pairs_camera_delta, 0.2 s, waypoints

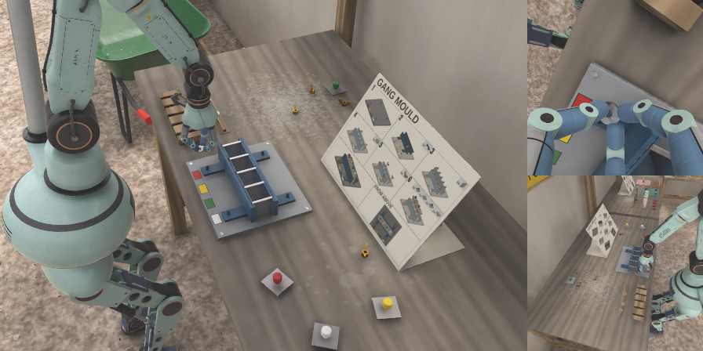R -171 -83 1510, -3 71 70, 93 -24 28, 12, tips 0 -16 146, 10 6 144, -12 7 144. Base. Camera 1076, 0 -71 -70

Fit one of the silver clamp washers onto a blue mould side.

position x=+14 y=+30 z=-18 rotation rx=-0.6 ry=+0.0 rz=+0.3 grip=-12 thumb thumb_x=+0 thumb_y=+8 thumb_z=-4 index index_x=-4 index_y=-4 index_z=-2 middle middle_x=+3 middle_y=-5 middle_z=-2
